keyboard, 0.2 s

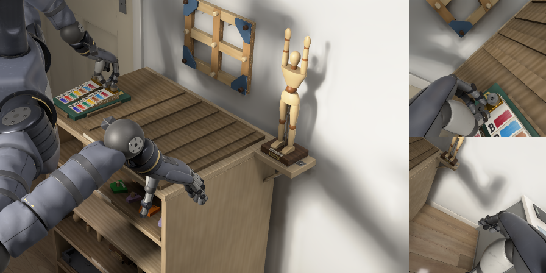R -41 852 1114, 0 100 0, 84 0 55, 96, tips 15 -12 123, 21 106 124, 4 106 125, -13 107 122, -28 104 102. L -280 1034 1984, 0 100 -1, -81 -1 -58, 7, tips 23 -36 123, 26 -61 126, 4 -56 124, -10 -43 56, -22 -42 51. Base. Camera 1109, 2 53 85, 100 -4 0

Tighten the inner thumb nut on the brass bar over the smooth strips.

L> x7 thumb 5 31 16 index 7 -20 8 middle -1 -13 8 ring 0 1 0
